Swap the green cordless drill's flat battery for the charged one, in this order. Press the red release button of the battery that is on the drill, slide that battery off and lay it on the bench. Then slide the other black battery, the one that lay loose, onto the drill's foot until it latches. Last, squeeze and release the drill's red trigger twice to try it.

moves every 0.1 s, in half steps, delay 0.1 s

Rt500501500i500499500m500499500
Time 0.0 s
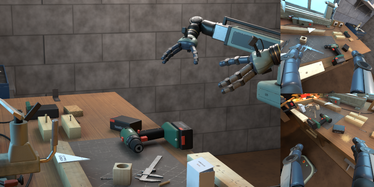C512 R548572751463558428411499546126t500425646i512574647m488574647e591542783 L566560594413541527514468594126t500575645i512426647m488426647e636542595

R489506476503504490500t500512500i500488500m500488500 L494508511482512500500
R471520438510508472500 L484522529456532500500
R456530402514512457500t500510499i500489499m500489499 L476534545433550500500
R448536386516514449500t500507499i500490499m500490499 L471540554422560501500
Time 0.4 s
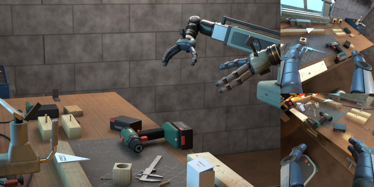C512 R545574745466563430412506548110t500436646i512562647m488562647e589542779 L565562597415544530524481595126t500575645i512426647m488426647e635541595

R445538383517514447500t500506500i500489500m500489500 L470540556418564500500
R445540383517514447500t500506500i500488500m500488500 L472540557416566502500
R445540383519516448500t500506500i500488500m500488500 L472540557418566503500
R447540382519518451500t500507500i500488500m500488500 L472540557421570503500
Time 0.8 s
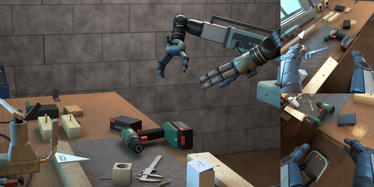C512 R536581726483578440422527556089t500443646i512550647m488550647e573539760 L561570606427560534557525578126t500575645i512426647m488426647e625540600

R448538380523520456500t500508500i500495500m500495500 L472540557423574502500
R448538380526522465500t500509500i500495500m500495500 L472540557425576503500
R449538382531524471500t500509500i500496500m500496500 L473542558428580503500
R449538382535524477500t500509500 L473542558429580504500
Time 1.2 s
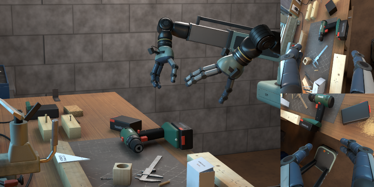C512 R528589706498588452438536569072t500453646i512541647m488541647e555540738 L556578616440574532580552529126t500575645i512426647m488426647e614539607

R449540382536524478500t500502500i500496500m500496500 L473542558431584503500
R448540380536524478500t500512499i500488499m500488499 L472542560432584504500
R455544381534524481500t500505500i500496500m500496500 L472540560433588503500
R464546383529522483500t500515498i500492499m500492499 L472540560436590502500
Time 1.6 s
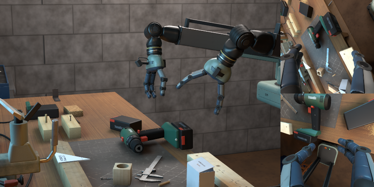C512 R518597684507596474455526585051t500464645i512532646m488532646e538542705 L551586627454586524575552459126t500575645i512426647m488426647e602540621

R483554388523516488500t500497500i500506500m500506500 L472540560439592499500
R505562393 L472542560440592498500
R516554417 L472544563443588497500
R516534451 L473548565447582498500
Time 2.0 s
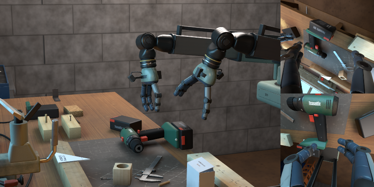C512 R517607666511598483462520591058t500462645i512537646m488537646e534549685 L546594637465593513539527412126t500575645i512426647m488426647e591542634

L473556574459564500500
R503502497 L472568583474540500500
L478560572487518500500
L486538545
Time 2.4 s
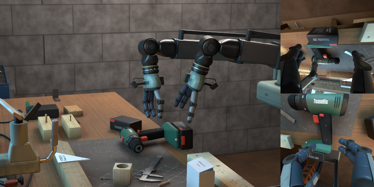C512 R518609663511598483462520591060t500461645i512538646m488538646e535551683 L542603648469595505513510401126t500575645i512426647m488426647e587547645

hold
hold
hold
hold
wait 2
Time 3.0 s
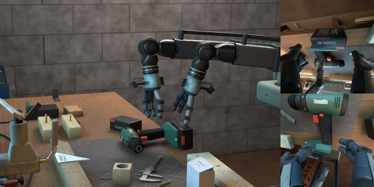C512 R518609663511598483462520591060t500461645i512538646m488538646e534551683 L541607652469595505512509401126t500575645i512426647m488426647e585551650

R500496500 L501496498
hold
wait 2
R505528494 L497516500
R507558488 L496532499
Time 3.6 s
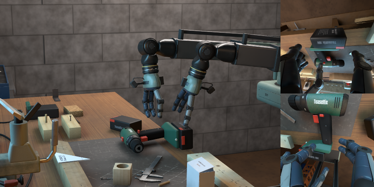C512 R518609663511598483462520591060t500461645i512538646m488538646e534551683 L541607652469595505512509401126t500575645i512426647m488426647e585551650

R509572486501500498500 L496542499
R506566487 L498540499
R506554489 L498536499
R506548492t500504500i500496500m500496500 L498534499
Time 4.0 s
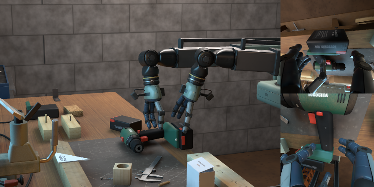C512 R519620661511598483463520591060t500461645i512538646m488538646e535559681 L540613651469595505512509401126t500575645i512426647m488426647e584556650

R505530494t500507499i500495500m500495500 L497532500
Rt500503500i500497500m500497500 L497530500
Rt500509498i500493499m500493499 L500522500
Rt500499500i500500501m500500501
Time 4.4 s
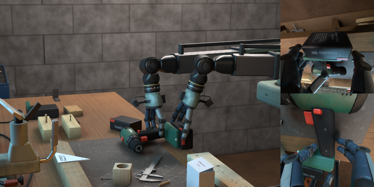C512 R520625660511598484463520591051t500466645i512534646m488534646e536565680 L540619651469595505512509401126t500575645i512426647m488426647e584561650

Rt500498501i500501501m500501501
Rt500504502i500495501m500495501 Lt500495500i500506500m500506500
Rt500502501i500498500m500498500 Lt500488500i500512500m500512500
Rt500512497i500490498m500490498 Lt500488500i500506501m500512500
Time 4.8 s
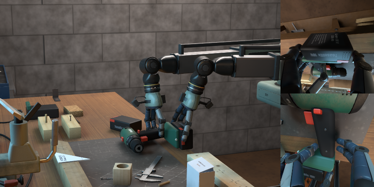C512 R520625660511598483463520591043t500470646i512530647m488530647e536565680 L540620651469595505512509401120t500570646i512431647m488432647e584562650

Rt500506500i500494500m500494500 Lt500496501i500500501m500499501
Rt500500501i500495500m500495500 Lt500490504i500508504m500504503
R502498501t500508498i500494499m500495499 Lt500478506i500521505m500516505
Rt500519493i500486496m500486496 Lt500471505i500527505m500523504
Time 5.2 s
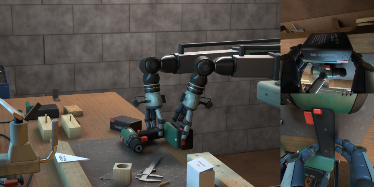C512 R520625660511598484463520591039t500471646i512527647m488527647e536565680 L540620651469595505512509401115t500566647i512431647m488435648e584562650

Rt500530487i500479492m500479492 Li500525504
Rt500528488 Lt500470501i500525502m500521501
Rt500529488i500478493m500478493
Li500523502
hold
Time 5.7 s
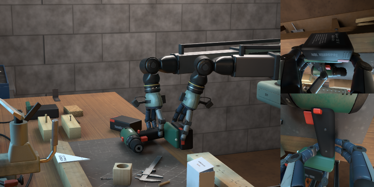C512 R520625660511598484462519591035t500474645i512526646m488525646e536565680 L540620651469595504511508401108t500564648i512437647m488439649e584562650

hold
R499498504500496500500 L501498496
R498498509500494500500 L501498493
R496498512500492500500 L503498490
R496498515500492500500 L503498487
R495498519500490500500 L504500485t500473502i500526504m500523503
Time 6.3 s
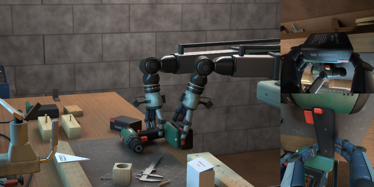C512 R520625660512598484460519590035t500473645i512525646m488524646e536565680 L540620651469595504511508401108t500562648i512435647m488438648e584562650

R494498521500490500500i500480493m500482494 L505500484
R494498523500490500500 L505500481
R493498525500490500500t500533487i500482494m500486495 L504500480t500475501i500529504m500526503
R493500525500488500500i500481494m500484494 L505500478t500473501i500526505m500524503
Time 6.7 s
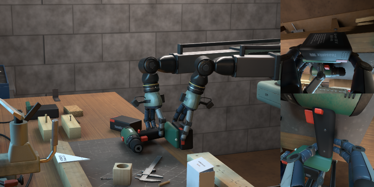C512 R519625662513598484456520588035t500469646i512522645m488520645e534565681 L540620650468595505510508401109t500560648i512432646m488435648e584562649

R493500528502488501500 L505500475
R492500529502488501500 L505500475
R492500532502488501500 L506500474
Rt500531488i500478492m500481493 Lt500471501i500523504m500521503
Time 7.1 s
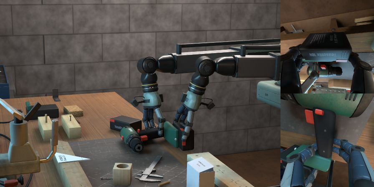C512 R518625665513598485451519585035t500471646i512524646m488521645e533565684 L541620647469595504511508401108t500561648i512434647m488436648e585562647

hold
hold
hold
R500498500500500500500
hold
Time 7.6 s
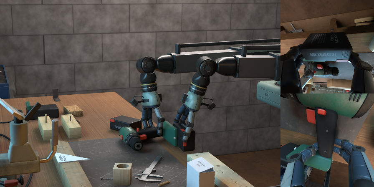C512 R518625666513598486450519584035t500471646i512524646m488521645e533565684 L541620647469595504511508401109t500561648i512433647m488436648e585562646

hold
hold
R500498500500500500500
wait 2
L498500499
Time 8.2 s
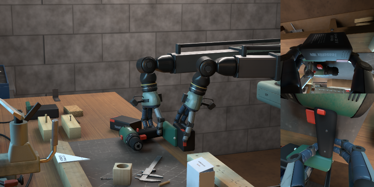C512 R518625666513598486451519585035t500471646i512524646m488521645e533565684 L541620647469595504511508401109t500561648i512433647m488436648e585562646

Rt500522493i500484495m500486495 L498500496
Rt500507499i500495499m500496499 L503498484
Rt500499500i500501500m500501500 L508498471
Rt500497500i500503500m500503500 L512496460
Rt500495499i500506500m500507500 L514490460
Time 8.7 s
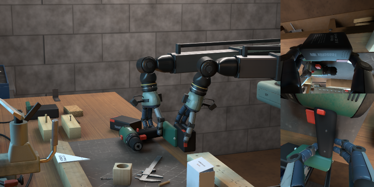C512 R518625666513598486450519585039t500468646i512525646m488522646e533565684 L542620644469595504511508401109t500561648i512433647m488436648e586562645

R503498500498502499500t500483499i500520500m500522501 L514472467
R504496498498506499500t500472499i500529500m500531501 L512448479
R504496498498510499500t500477499i500526500m500528500 L512422489
R503486500500512500500t500488499 L514406496
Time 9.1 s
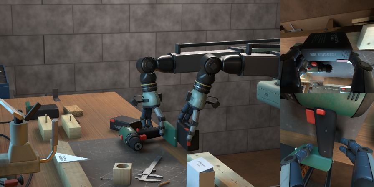C512 R518625666513598485453519586090t500444646i512551647m488550647e533565684 L544613638469595505511509401109t500561648i512434647m488437648e588557639

R498450506 L513400497
R491410514499506502500m500503500 L510400498
R485390521502508504500 L499412494
R480396528505514507500 L488426490t500470501i500521504m500519503
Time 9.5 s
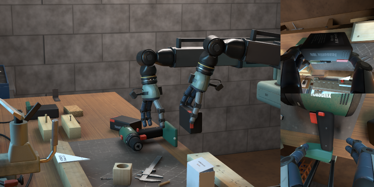C512 R517614668511598484457519588099t500441645i512557647m488558646e533555686 L546597638468595505512509401109t500561648i512434647m488437648e589544639

R476426532514530514500 L467450481500500503500
R471456539522546520500 L447470473499500504500
R469478542528558526500 L430488466
R465488543529564528500 L430496466497500503500
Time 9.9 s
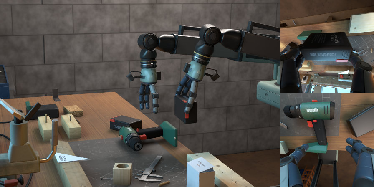C512 R512604673501600492473508596100t500441645i512557647m488558647e534547687 L540591634467594504511509401109t500561648i512434647m488437648e585539637

R463492545528564533500 L449498477497500503500
R465494546526564534500
R467494548522562539500
R467496548520560542500
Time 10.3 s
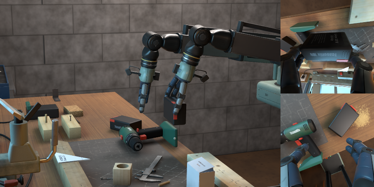C512 R506603681483598511511491599100t500441645i512557647m488558647e538546685 L531591631466594503511508401109t500561648i512434647m488437648e576539633

R464496548516558547500
R464496548515556551500
R464494548513554554500
R466502545512550551500
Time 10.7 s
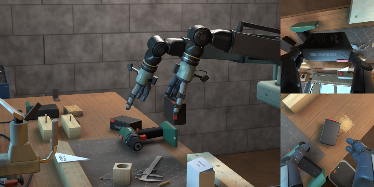C512 R498603691462587531550491586100t500441645i512557647m488558647e544551682 L531591631466594503511508401109t500561648i512434647m488437648e577539633

R473528537508540540500
R480550525507528529500
R490546512
hold
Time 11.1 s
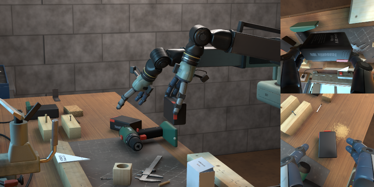C512 R494608696453578542566499575100t500441645i512557647m488558647e545559681 L531591631466594503511508401109t500561648i512434647m488437648e577539633

R502504501500502503500
Lt500469501
R502498501
hold
R495516506
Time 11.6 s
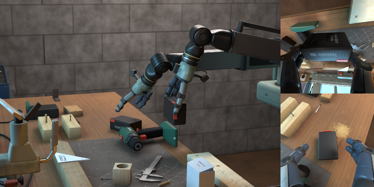C512 R494610696453577543567500574100t500441645i512557647m488558647e545563680 L531591631466594503511508401109t500561648i512434647m488436648e577539633

R487544513500498500500
R485564516
R489568514t500502500i500499500m500499500
R494562508t500514500i500488500m500488500
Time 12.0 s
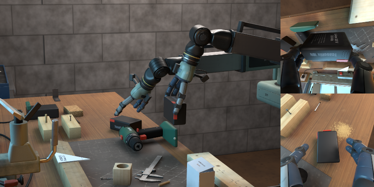C512 R492616698452577543567500574100t500441645i512557647m488558647e544568682 L531591631466594503511508401109t500561648i512434647m488436648e577539633

R499556504t500513500
R500542503i500488500m500488500
Rt500504500i500488500m500488500
Rt500503500i500495500m500490500
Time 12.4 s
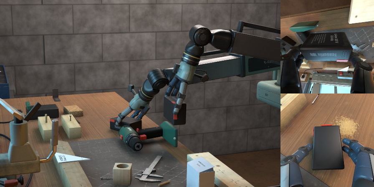C512 R491626699452577543567500574076t500453645i512546647m488547647e543576683 L531591631466594503511508401109t500561648i512434647m488436648e577539633

Rt500504500i500501500m500499500
Rt500501501i500496500m500496500 Lt500468500i500520503m500518502
Rt500513500i500486499m500487499
Rt500524496i500477496m500478496
Rt500527495i500477496m500477496
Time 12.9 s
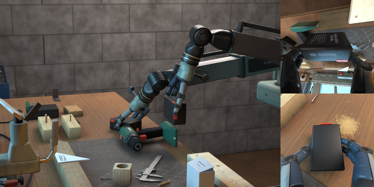C512 R491627699452577543567500574068t500455646i512540647m488540646e543577683 L531591631466594503511508401108t500560648i512433646m488436647e577539633

Rt500531493i500474495m500474495
Ri500474495
hold
Rm500474495
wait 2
R498456506 L494498526
R496414512497498497500 L487500554
R496392515489492494500 L482500576
